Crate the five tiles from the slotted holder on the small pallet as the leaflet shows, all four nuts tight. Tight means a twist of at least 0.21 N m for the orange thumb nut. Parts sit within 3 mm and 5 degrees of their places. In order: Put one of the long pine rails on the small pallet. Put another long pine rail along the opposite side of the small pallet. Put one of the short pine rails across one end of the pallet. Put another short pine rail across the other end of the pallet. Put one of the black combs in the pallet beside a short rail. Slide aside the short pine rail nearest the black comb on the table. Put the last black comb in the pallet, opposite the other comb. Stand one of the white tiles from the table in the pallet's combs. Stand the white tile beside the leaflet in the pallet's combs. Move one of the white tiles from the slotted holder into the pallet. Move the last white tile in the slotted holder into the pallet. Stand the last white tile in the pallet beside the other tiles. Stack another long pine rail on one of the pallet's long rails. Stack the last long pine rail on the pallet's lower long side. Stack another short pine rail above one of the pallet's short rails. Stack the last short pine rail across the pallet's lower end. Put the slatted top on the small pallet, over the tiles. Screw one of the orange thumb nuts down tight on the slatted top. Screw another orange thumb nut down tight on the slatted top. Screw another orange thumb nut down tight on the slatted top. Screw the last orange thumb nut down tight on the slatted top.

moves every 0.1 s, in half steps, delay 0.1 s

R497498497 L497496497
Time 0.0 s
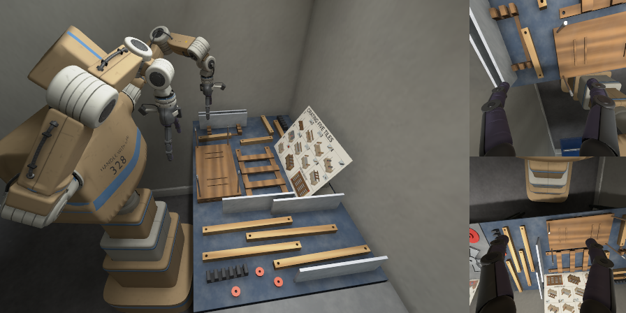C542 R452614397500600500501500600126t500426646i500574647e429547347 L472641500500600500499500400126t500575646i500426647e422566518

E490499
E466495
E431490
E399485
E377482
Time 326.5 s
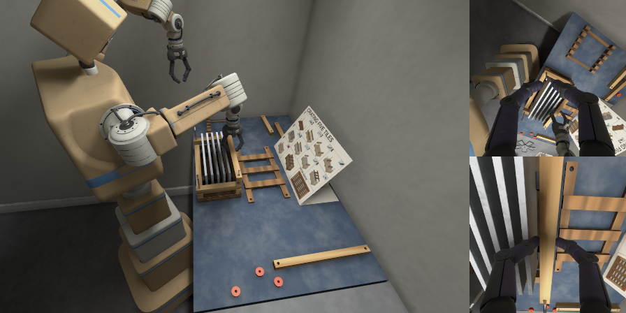C542 R502666449501600500599499516021t500480646i500519646e497570400 L441604503500600500577500564014t500516646i500485646e384525505

hold
R496500497t500504499i500493498
Rt500501500i500498500
Rt500499500i500501500
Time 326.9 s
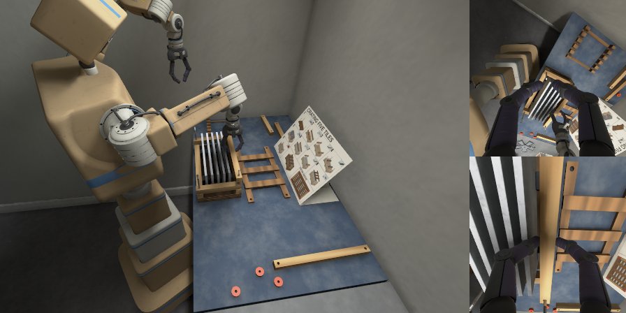C542 R502667449501600500599499516021t500481646i500519646e497570400 L441604503500600500577500564014t500516646i500485646e384525505

R498496498t500496500i500503500
Rt500495500i500503499
R500496498i500501499
R500494498
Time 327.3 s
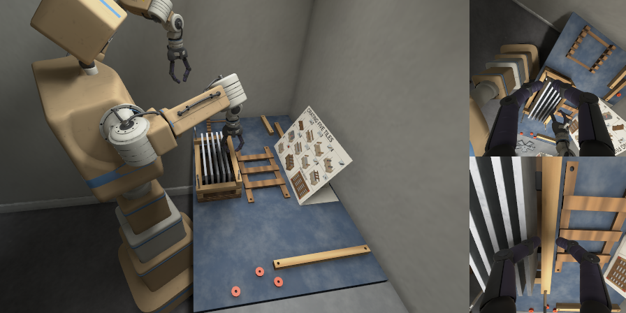C542 R502666449501600500599499516026t500479646i500522646e497570400 L441604503500600500577500564014t500516646i500485646e384525505

Rt500496500
Rt500496500
Rt500496501
hold
Rt500496501
hold
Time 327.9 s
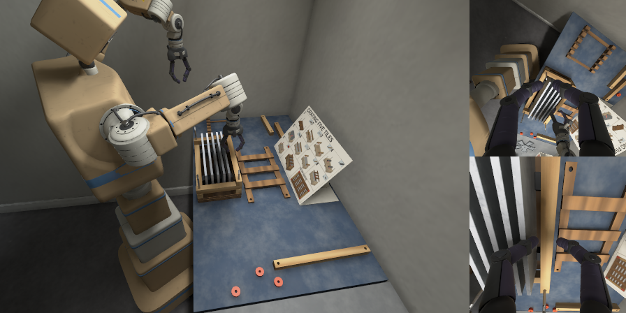C542 R503666449501600500599499516029t500476646i500522645e497570400 L441604503500600500577500564014t500516646i500485646e384525505

hold
R496488497t500496501
R496478497
R497472495
R499474496
R501482496t500500499
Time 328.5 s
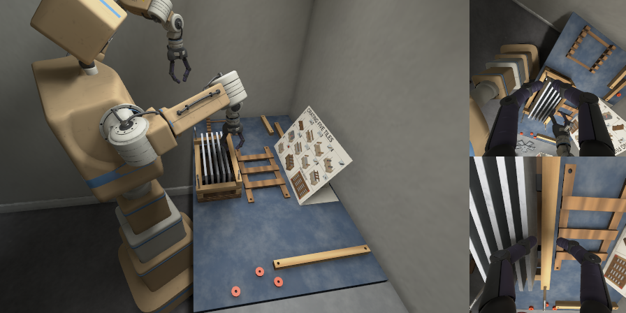C542 R502662449501600500599499516032t500473647i500522645e497567400 L440604503500600500577500564014t500516646i500485646e384525505

Rt500501500i500501501
Rt500502500i500502501
hold
hold
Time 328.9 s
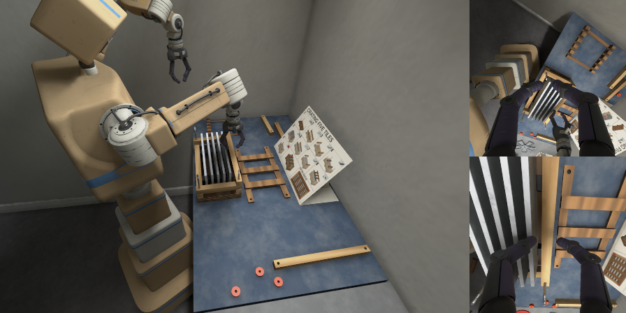C542 R503661449501600500599499516032t500474646i500523646e497566399 L441604503500600500577500564014t500516646i500485646e384525505

B500493500
B500480500
B500465500
B501453500
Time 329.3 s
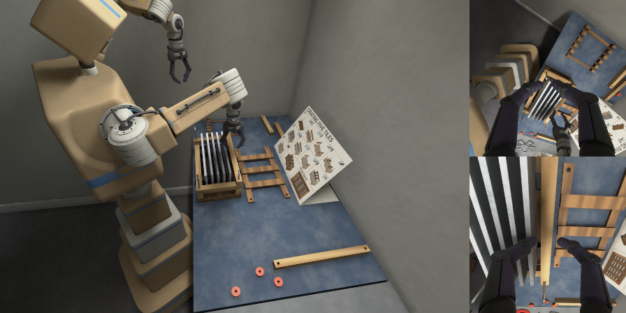C542 R505661446501600499599499516032t500475646i500524646e502566393 L443604500501600499577500564014t500516646i500485646e389525499

B501443500
B501437499
B500439499
R494496501 B500443500
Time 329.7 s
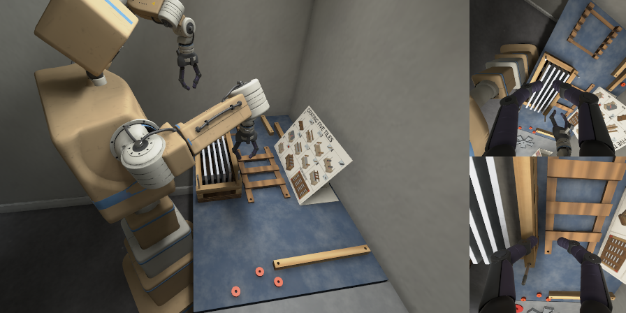C542 R521661426501600500599499516032t500475646i500524646e517566375 L459604480500600500577500564014t500516646i500485646e404525481

B500450500
B501463499
B500478499
hold
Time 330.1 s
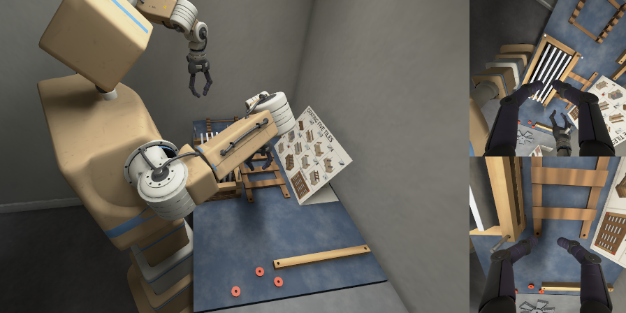C542 R532661411501600500599499516032t500475646i500524646e526566362 L470604465500600500577500564014t500516646i500485646e414526469

hold
hold
hold
hold
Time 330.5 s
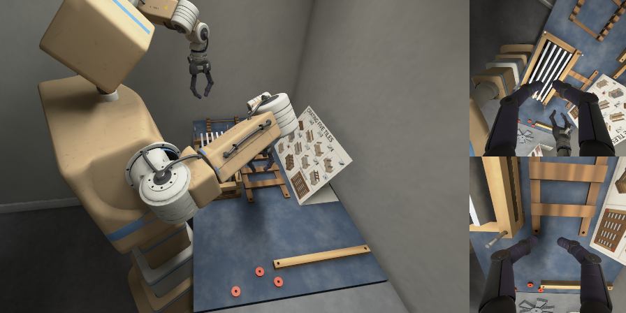C542 R532661411501600500599499516032t500475646i500524646e526566362 L470604466500600500577500564014t500516646i500485646e414525468

hold
hold
hold
R513496476500512500500t500499499i500502500
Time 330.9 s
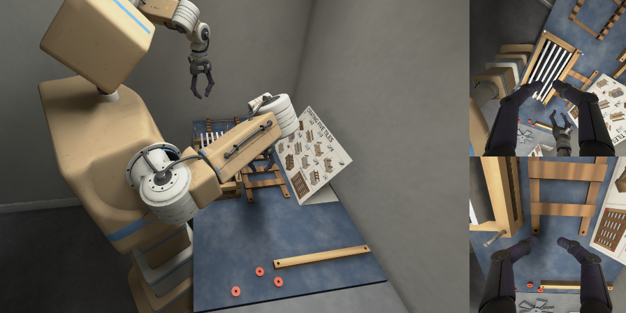C542 R532661411501600500599499516032t500475646i500524646e526566362 L470604465500600500577500564014t500516646i500485646e414525468

R532496451500528500500
R553498422500544500500t500499500
R565498402500556500500
R573498390500562500500
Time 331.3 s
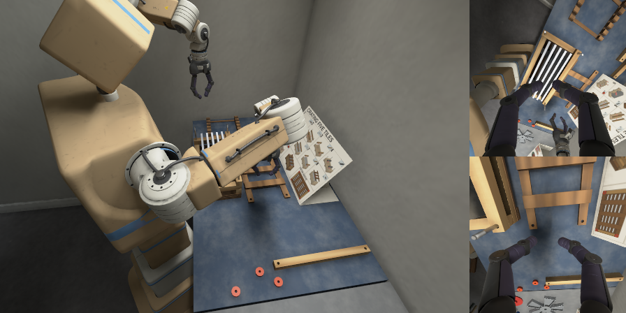C542 R540661400501600499600499494035t500474646i500525646e535566349 L470604466500600500577500564014t500516646i500485646e414525468

R574496388500564500500
R573496390500564500500
R571496391500564500500
R571496393500562500500
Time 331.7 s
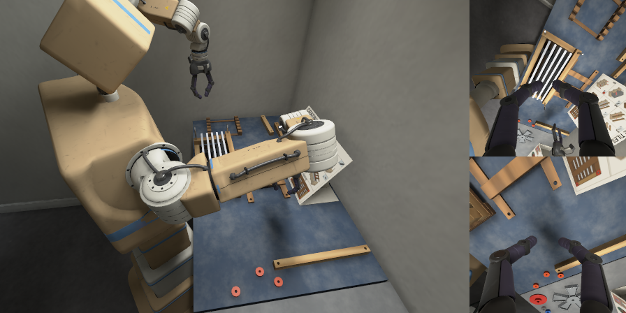C542 R555661378501600500587499450035t500474646i500526646e543567328 L470604465500600500577500564014t500516646i500485646e414525468

R573496392500564500500
R573496394500562500500
R573498392498562500500
R568500397498560500500
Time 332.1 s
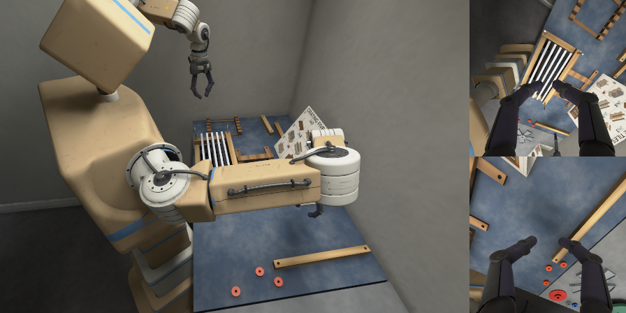C542 R571661356500600500556500417035t500474646i500526646e545568312 L470604465500600500577500564014t500516646i500485646e414525468

R563504402498558498500
R552520418500548498500
R538542440500534498500
R521568465498520500500
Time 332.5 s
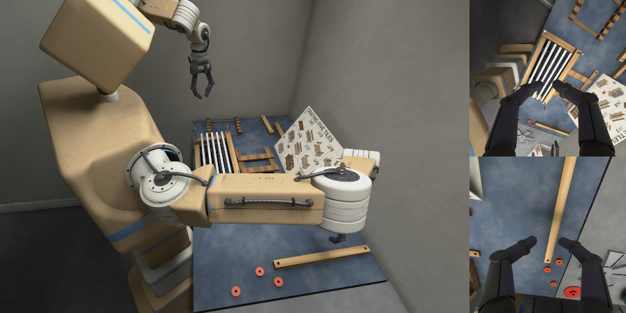C542 R583664337499600500522501403035t500474646i500526646e545573305 L470604465500600500577500564014t500516646i500485646e414526468

R508584487498508498500
R500578498
R496556499500500498500
R496530501
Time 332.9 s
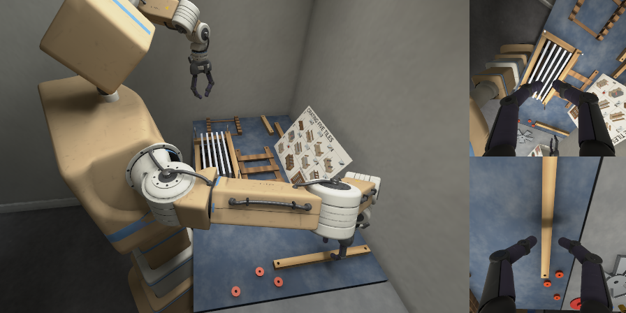C542 R586680334500600499516500401035t500474646i500526646e545583309 L471604465500600500577500564014t500516646i500485646e414526468

hold
hold
hold
hold
hold
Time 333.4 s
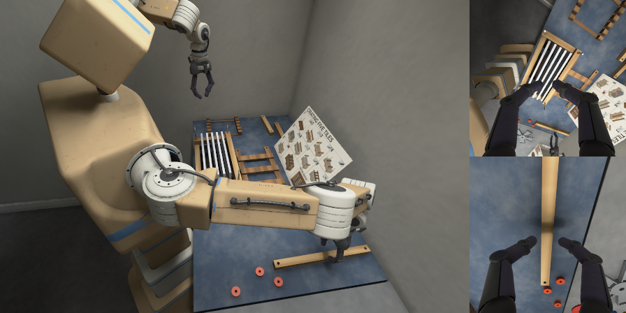C542 R586683334500600500516500401035t500474646i500526646e545584310 L470604465500600500577500564014t500516646i500485646e414525468

hold
R494494501
R493494503
hold
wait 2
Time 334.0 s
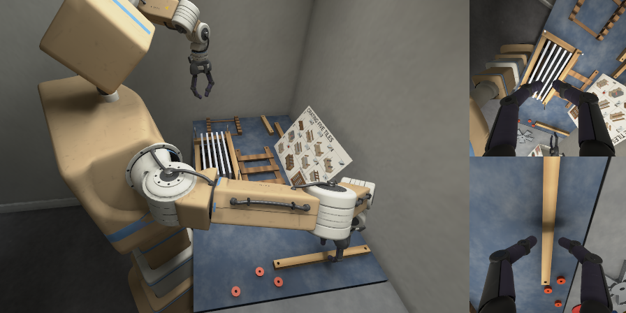C542 R586682335500600500516500401035t500474646i500526646e545583310 L470604465500600500577500564014t500516646i500485646e414525468

R496518501
R496540501
R494550501
R496542501
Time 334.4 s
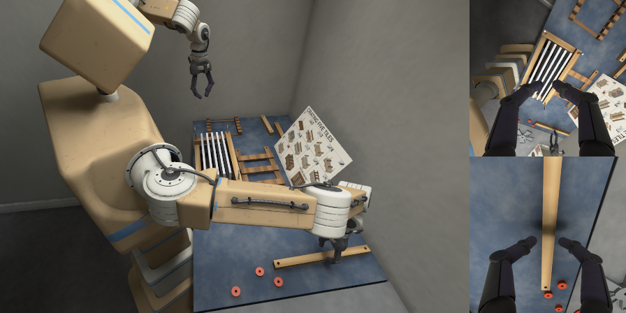C542 R585689335499600500516500401035t500474646i500526646e545588313 L470604465500600500577500564014t500516646i500485646e414526468

R496530501
R496520499
R496510499
hold
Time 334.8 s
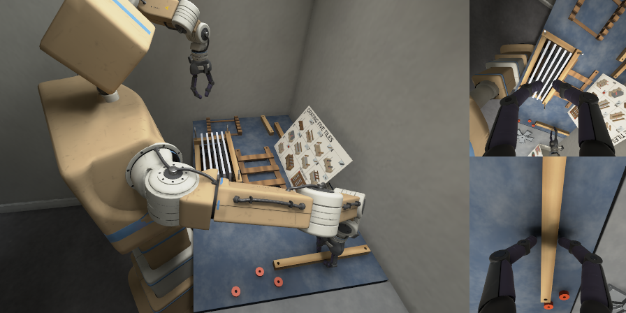C542 R585695335500600500516500401035t500474646i500526646e544592315 L470604465500600500577500564014t500516646i500485646e414525468

hold
Rt500506500i500495500
Rt500503499i500497499
Rt500512496i500484495
Rt500505500i500496500
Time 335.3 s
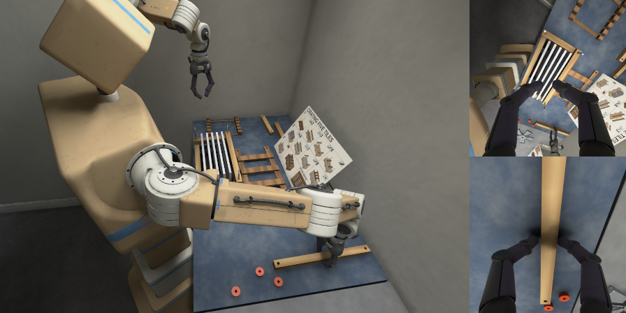C542 R585695335500600500516500401028t500478646i500522646e544592315 L470604465500600500577500564014t500516646i500485646e414525468

Rt500500501i500503501
Rt500507498i500489497
Rt500518492i500473488
Rt500525487i500464480
Rt500524488i500466481
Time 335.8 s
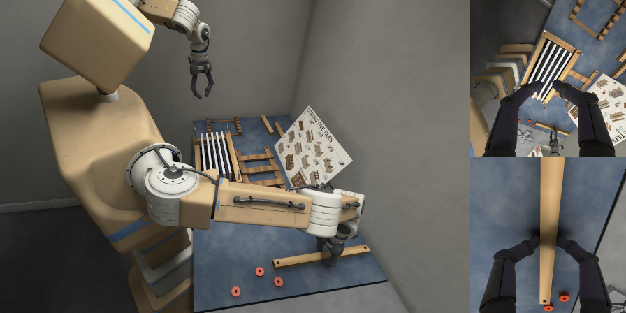C542 R585695335500600500516500401019t500482645i500518645e544592315 L471604465500600500577500564014t500516646i500485646e414525468

Rt500525488i500464481
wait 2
R496486501
R496474501
R496458501
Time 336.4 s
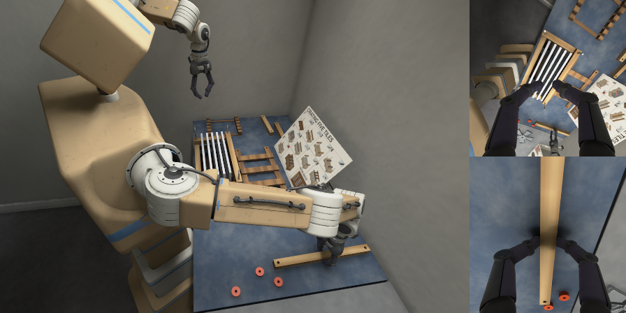C542 R586693335500600500516500401019t500482645i500518645e545591314 L470604465500600500577500564014t500516646i500485646e414525468

R494442499
R496428499
R496416499
R496412499
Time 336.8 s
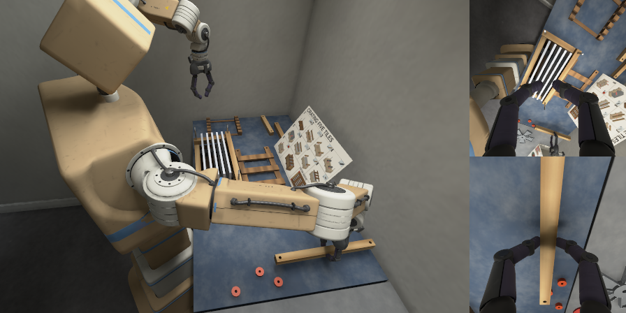C542 R585680335500600500516500401019t500482645i500518645e545582308 L470604465500600500577500564014t500516646i500485646e414525468

R496412499
R496412501
R496412501
R496412501
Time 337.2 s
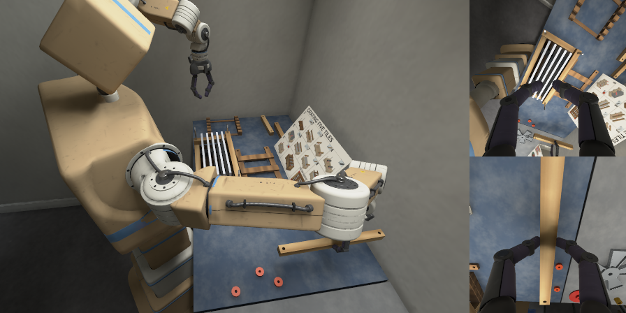C542 R585663335500600500516500401019t500482645i500518645e545572305 L470604465500600500577500564014t500516646i500485646e414526468

R496414499
R496430499
R494446501
R496470501
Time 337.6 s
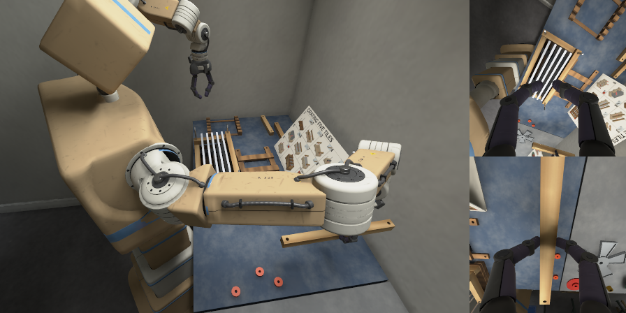C542 R585649335500600500516500401019t500482645i500518645e544565303 L470604465500600500577500564014t500516646i500485646e414526468

R496486501
hold
hold
hold
B499505497
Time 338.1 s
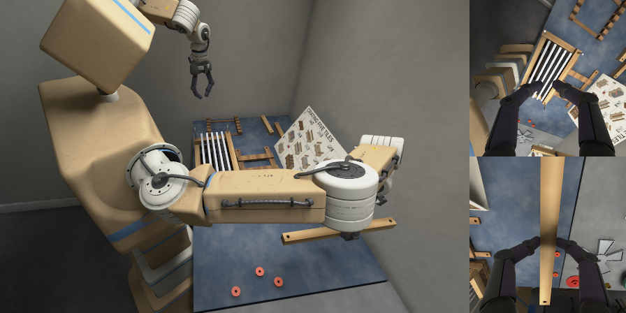C542 R585648335500600500516500401019t500482645i500518645e544564304 L470604465500600500577500564014t500516646i500485646e414526468

B497515493
B496526488
B494537484
B493547480
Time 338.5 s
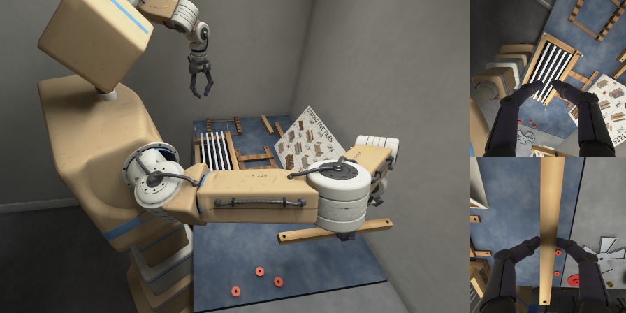C542 R579648336500600500514500401019t500482645i500518645e535564307 L468604469500600500579500562014t500516646i500485646e409526476

B491554476
B490562473
B490566471
B490569470
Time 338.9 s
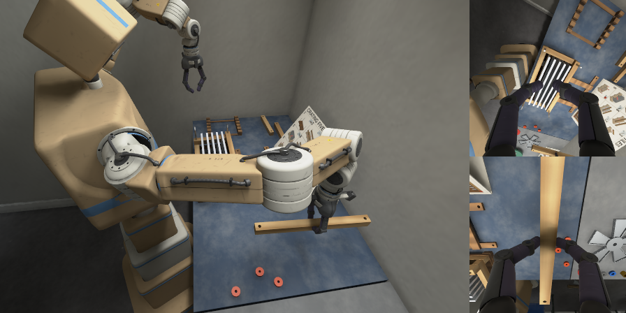C542 R560648342500600500507500400019t500482645i500518645e513564316 L458604482500600500583500556014t500516646i500485646e400526493

B490570469
B490568470
B490566471
B491559474
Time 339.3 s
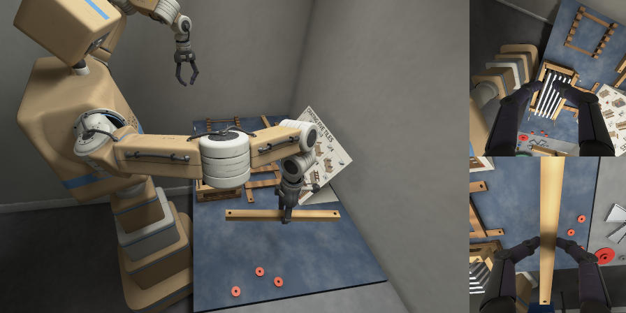C542 R537648351500600500498500400019t500482645i500518645e488564329 L447604500500600500587500549014t500516646i500485646e392526515

B491553477
B492545480
B494535485
B497523490
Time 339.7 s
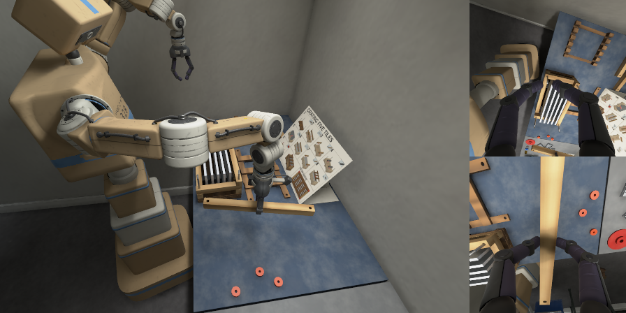C542 R521647358500600500492500400019t500482645i500518645e472564339 L441604513500600500590500543014t500516646i500485646e387526529

B498512495
hold
hold
hold
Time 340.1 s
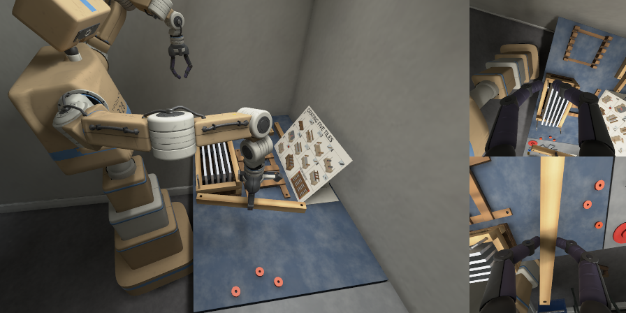C542 R518648360500600500491500400019t500482645i500518645e469564340 L440604515500600500591500542014t500516646i500485646e386526532

hold
hold
R482494523500510500500e500494504
R467496545500520500500e498486504
